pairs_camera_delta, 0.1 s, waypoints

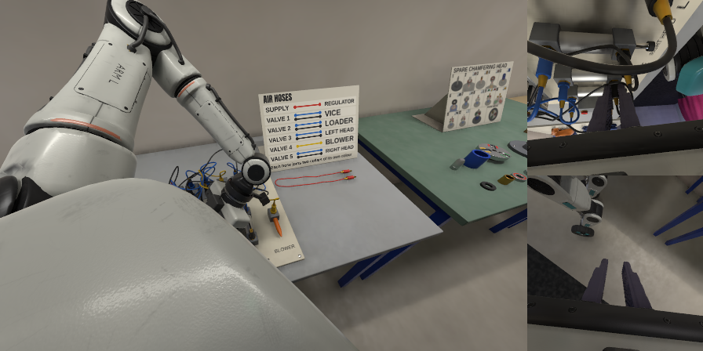R 468 411 36, -24 49 84, 71 -50 50, 27. L -174 179 448, -61 75 24, 51 61 -61, 12. Base. Head 45 45. Camera 511, 0 -71 -71

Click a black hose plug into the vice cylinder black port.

R: position x=-1 y=-1 z=+0 rotation rx=+0.2 ry=-0.7 rz=-0.3 | L: position x=+0 y=+6 z=+8 rotation rx=+0.4 ry=+0.5 rz=-0.5 grip=-12 | base forward=+0 left=+0 turn_left=+0.0 | head pan=-0.5 tilt=-0.1
